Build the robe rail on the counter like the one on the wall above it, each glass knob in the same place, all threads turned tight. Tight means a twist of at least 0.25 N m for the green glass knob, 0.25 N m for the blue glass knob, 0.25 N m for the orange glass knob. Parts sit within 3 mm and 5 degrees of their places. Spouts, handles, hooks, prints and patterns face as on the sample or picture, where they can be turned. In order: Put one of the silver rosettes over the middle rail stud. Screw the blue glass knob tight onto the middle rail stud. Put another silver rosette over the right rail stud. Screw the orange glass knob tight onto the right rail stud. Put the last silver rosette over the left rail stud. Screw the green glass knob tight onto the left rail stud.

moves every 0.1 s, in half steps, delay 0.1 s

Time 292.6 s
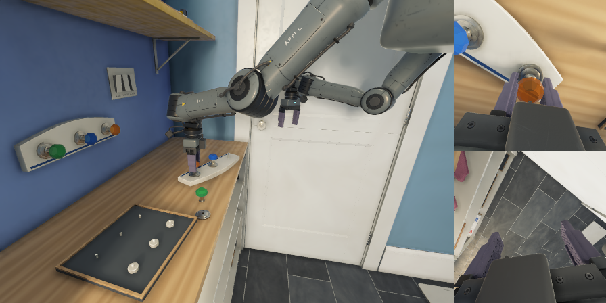C520 R577560521500600500583500556094e639520456 L468587443500600500474500403036e512508381

L502508496500600500500
L502508496500562500500
L502508496500522500500
hold
hold
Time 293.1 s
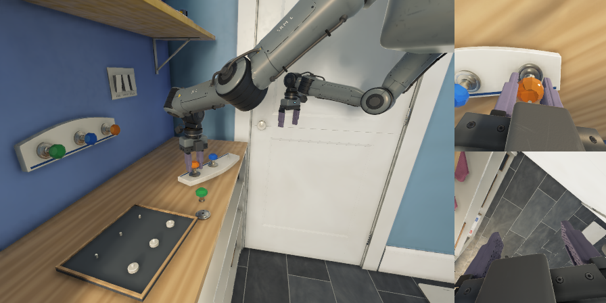C520 R577560521500600500583500556094e639520456 L468587443500600500419500441036e506503380

L502508496500500500513
hold
hold
hold
hold
hold
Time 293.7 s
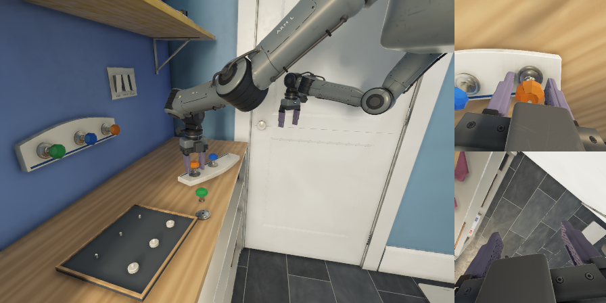C520 R577560521500600500583500556094e639520456 L468588443500600500419500441049e506504379

hold
hold
L500498500500456500500e514512501
L500496500500410500500
L503498501500394500500
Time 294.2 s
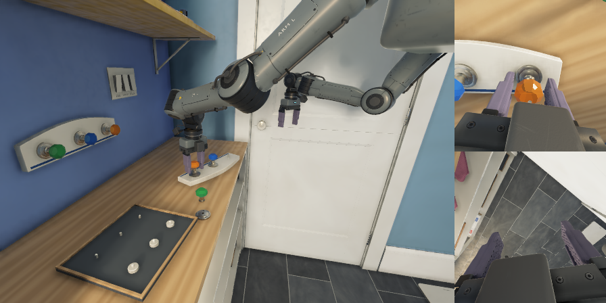C520 R577560521500600500583500556094e639520456 L468587443500600500435500424049e507505379

L498498501500394500500e530524504
L498498501500394500500
L502500499500394500500
L500500500500396500500
L500500500500396500500e544528505
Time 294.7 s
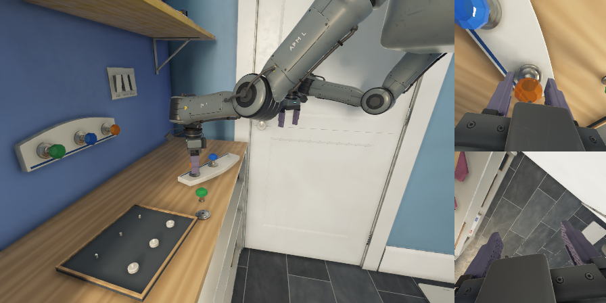C520 R577560521500600500583500556094e639520456 L468587443500600500531500405049e516511381

L500500500499394503500
L502500499498394501500
L500500500500396500500
L498500501501396502500
L500500500501396502500
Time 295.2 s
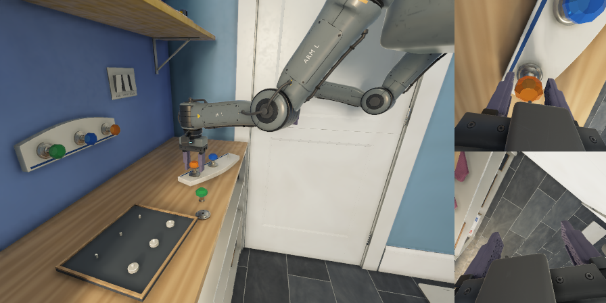C520 R577560521500600500583500556094e639520456 L468587442500600500597500476049e527517382

L500500500500394500500
L500500500500394500500
L500500500498396501500
L501500502498396501500
L499500503500394500500
